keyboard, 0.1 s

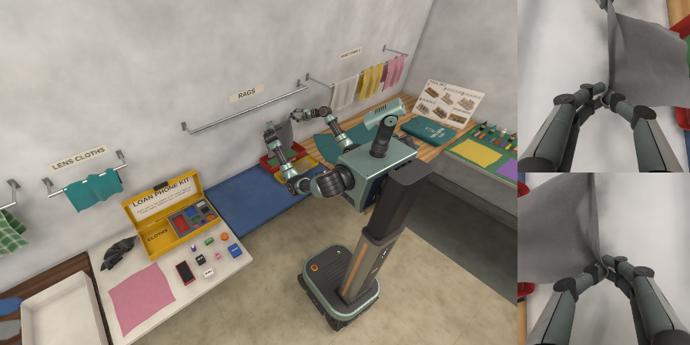R 200 963 1575, -83 36 42, -24 -92 32, 0, tips 0 -5 147, 12 6 147, -12 6 148. L 48 964 1456, 2 32 95, 23 92 -32, 0, tips 0 7 147, 12 -6 148, -12 -3 148. Base. Camera 2072, -2 69 73, 100 3 0

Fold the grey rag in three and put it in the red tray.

R> a2 f1 w3 L> a2 f1 w3 l1
